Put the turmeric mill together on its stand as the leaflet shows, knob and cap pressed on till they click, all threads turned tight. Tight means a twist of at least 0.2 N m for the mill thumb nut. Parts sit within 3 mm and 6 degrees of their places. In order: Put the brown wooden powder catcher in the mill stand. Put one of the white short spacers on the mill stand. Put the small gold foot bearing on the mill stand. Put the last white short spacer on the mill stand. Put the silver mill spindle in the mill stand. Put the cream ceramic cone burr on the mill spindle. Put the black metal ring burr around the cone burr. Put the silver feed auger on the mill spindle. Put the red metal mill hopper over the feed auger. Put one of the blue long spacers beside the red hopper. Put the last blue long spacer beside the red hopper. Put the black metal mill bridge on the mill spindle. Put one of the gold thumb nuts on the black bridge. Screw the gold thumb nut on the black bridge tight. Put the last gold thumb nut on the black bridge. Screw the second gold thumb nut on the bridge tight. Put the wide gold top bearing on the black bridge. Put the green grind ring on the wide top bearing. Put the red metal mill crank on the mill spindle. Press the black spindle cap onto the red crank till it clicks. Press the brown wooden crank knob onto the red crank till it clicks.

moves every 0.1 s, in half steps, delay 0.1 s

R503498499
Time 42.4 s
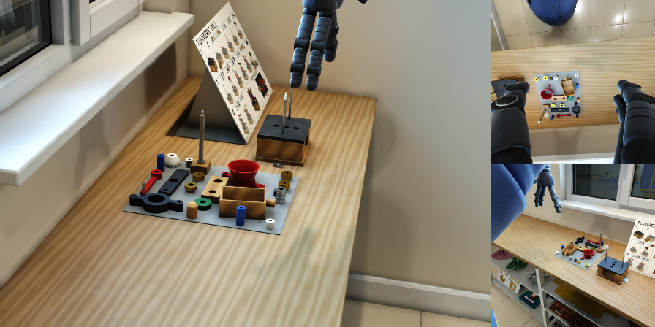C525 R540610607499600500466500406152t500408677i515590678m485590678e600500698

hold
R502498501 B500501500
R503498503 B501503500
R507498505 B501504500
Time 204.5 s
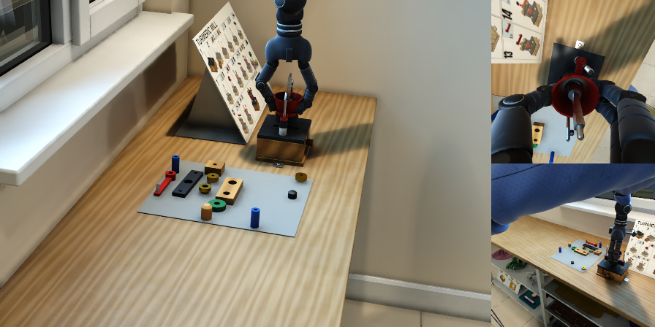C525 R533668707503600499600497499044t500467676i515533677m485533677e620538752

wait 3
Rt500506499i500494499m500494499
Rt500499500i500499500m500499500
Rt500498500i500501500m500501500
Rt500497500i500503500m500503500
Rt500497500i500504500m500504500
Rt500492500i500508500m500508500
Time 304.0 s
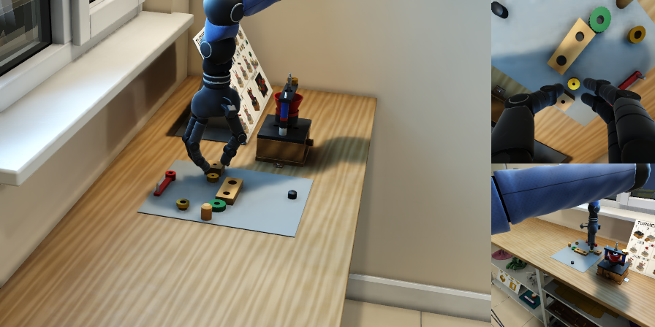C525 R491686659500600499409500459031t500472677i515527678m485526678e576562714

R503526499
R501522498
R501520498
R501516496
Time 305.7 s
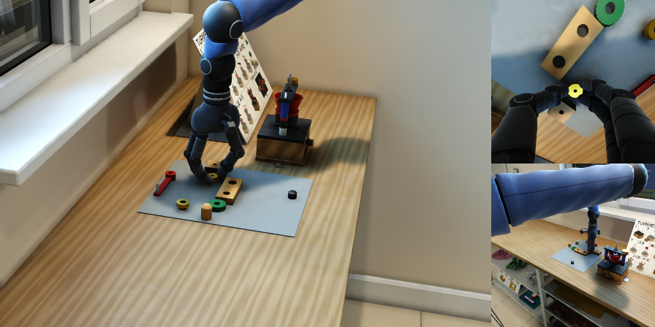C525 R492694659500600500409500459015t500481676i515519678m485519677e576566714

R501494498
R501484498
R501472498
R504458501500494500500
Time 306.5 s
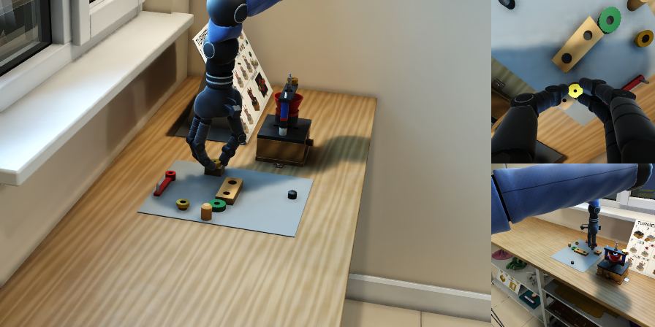C525 R494684661500600500415500447015t500481676i515519678m485519677e579557717

R517470512500462500500
R519470513500462500500
R518468515500464500500e512470508
R519470513499464497500e514470509
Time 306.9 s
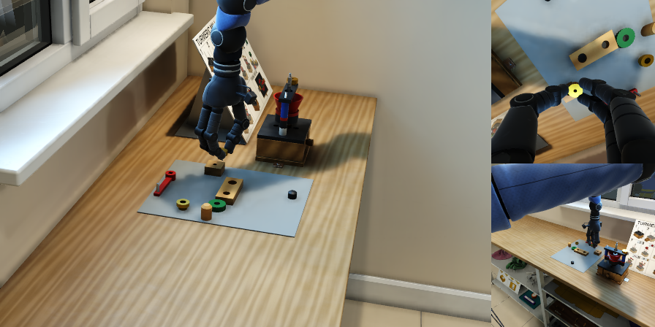C525 R497678664499600500433499425015t500481676i515519678m485519677e582550720

R517468512498462499500e514472509
R517470512500462500500
R516468514500464500500
R519470513500464500500
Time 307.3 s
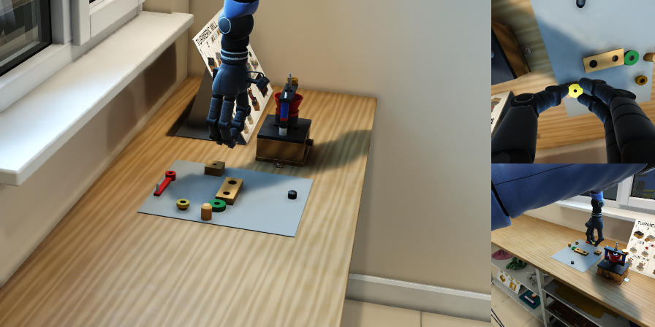C525 R501672667499600499457499410015t500481676i515519678m485519677e586543723

R519470513500462500500
R518470515501462498500
R518470515501464498500e513472505
R517470512500464500500e516472508
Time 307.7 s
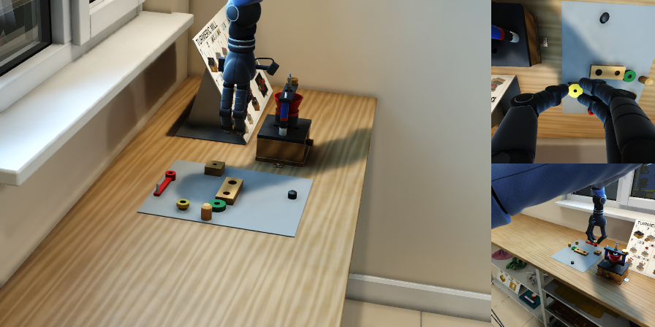C525 R504666671500600499484499401015t500481676i515519678m485519677e590537725

R519474513498462499500e516476508
R519474513498462499500
R517474512500464500500
R518476515500464500500
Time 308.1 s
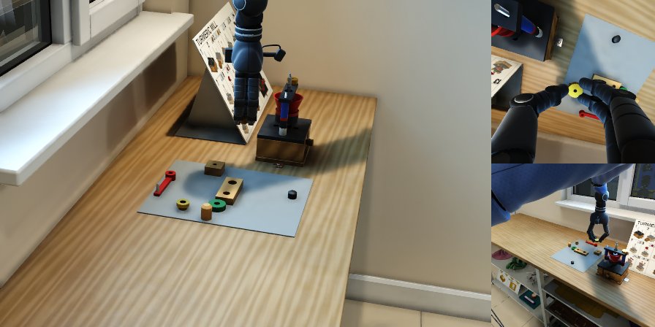C525 R508661674500600498512498401015t500481676i515519678m485519677e595531728

R519478513500464500500
R519478513500464500500
R517478512501462498500e514476503
R517482512501462498500e512478502
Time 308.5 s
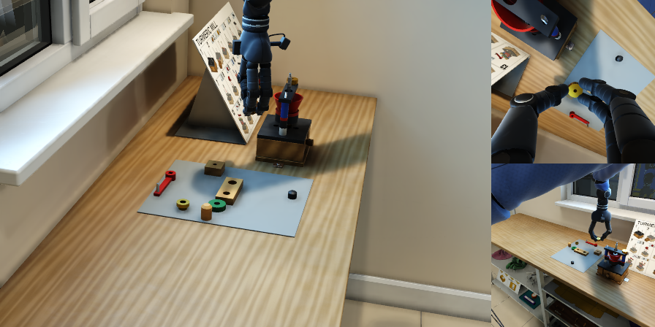C525 R512657677500600498539499408015t500481676i515519678m485519677e599526729

R517482512500464500500
R517484512500464500500e513508517
R517484512501464498500e514516522
R517486512499464497500e514504515
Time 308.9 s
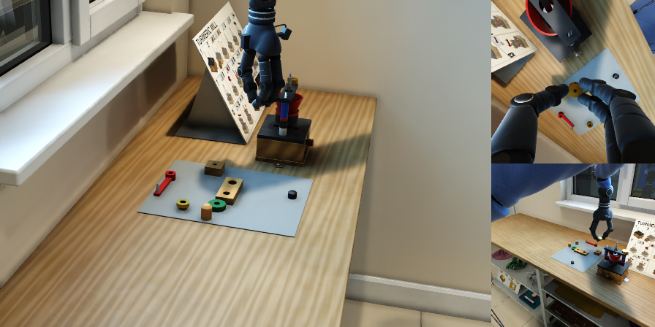C525 R515654681501600499563499422015t500481676i515519678m485519677e602525732

R517486512500462500500e514488507
R519486513500462500500
R518484510500464500500
R517486512501464498500
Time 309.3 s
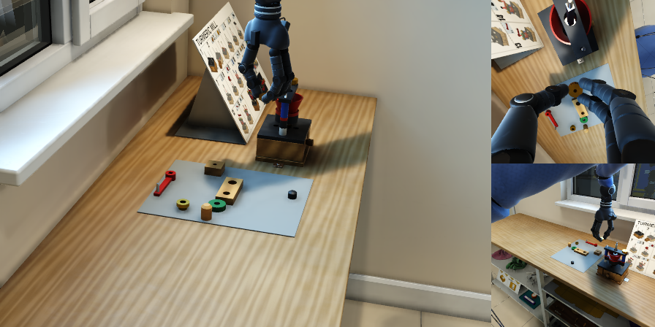C525 R519651684501600499582498443015t500481676i515519678m485519677e606521734

R519490513501462498500e512516519
R517488512500462500500e515520524
R518490515500464500500e516504516
R517488512500464500500e513488505
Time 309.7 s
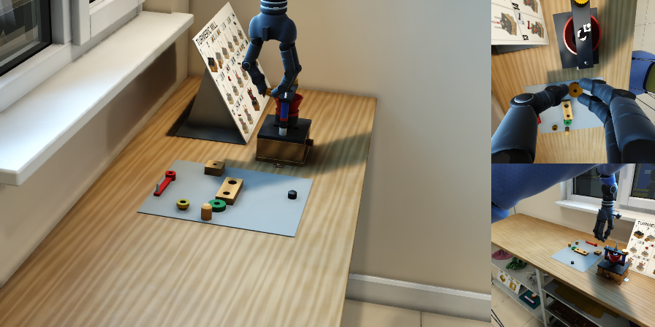C525 R522649687502600499595498468015t500481676i515519678m485519677e610522738

R518488510501464498500
R518486510501462498500
R519490513500462500500
R518490515500464500500e516500514
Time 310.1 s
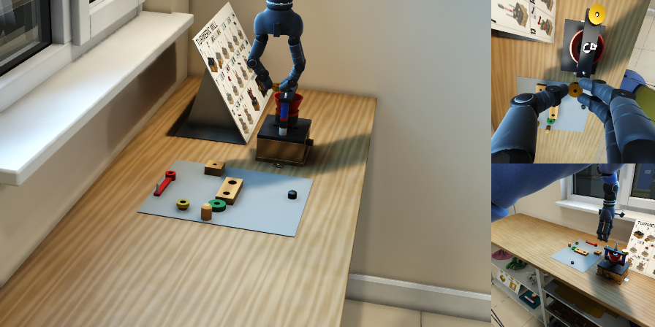C525 R526647690503600500600497495015t500481676i515519678m485519677e613518738

R518488515500464500500e516518522
R517490512500462500500e514518520
R516494510500464500500
R513500506501476498500
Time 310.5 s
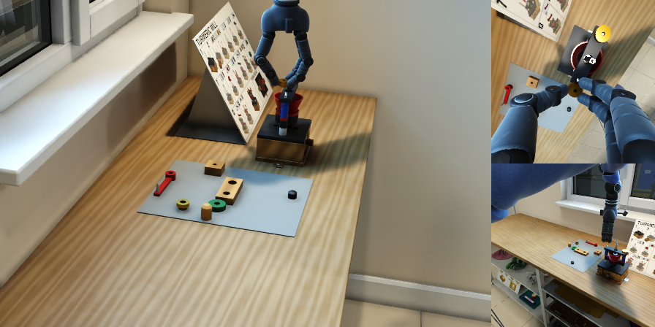C525 R530646694502600501597498523015t500481676i515519678m485519677e617520742

R508508503501488498500
R504508499500494500500
hold
hold
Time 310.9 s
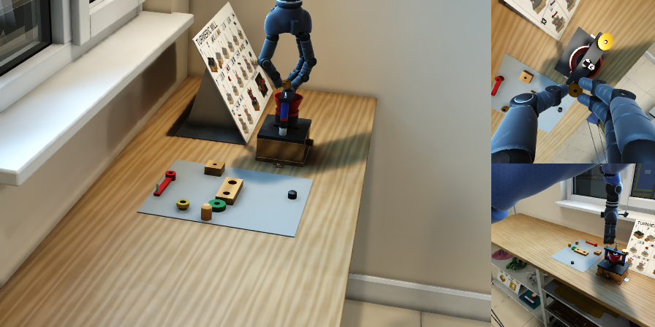C525 R531648695503600501595497532015t500481676i515519678m485519677e618520743

hold
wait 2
R499496496
hold
hold
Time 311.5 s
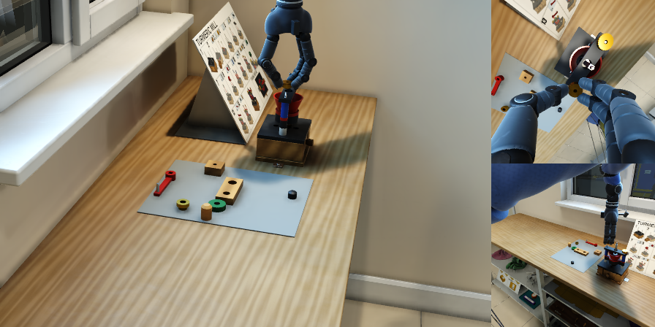C525 R531648695502600501595497532015t500481676i515519678m485519677e617520742

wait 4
R501504498
R501510498498500499500
R503512499
R503512499
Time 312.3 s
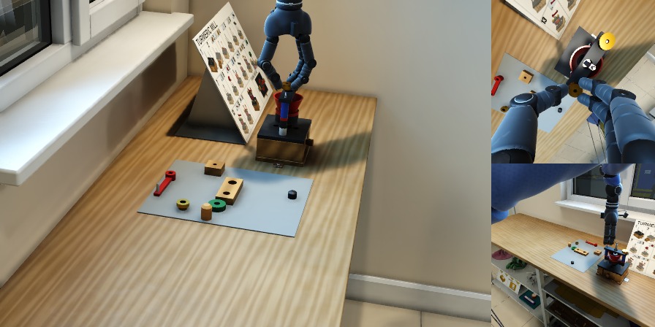C525 R531649695503600500595497532015t500481676i515519678m485519677e617522743

R501510496
R501508496
R501504498499500502500
R501498498
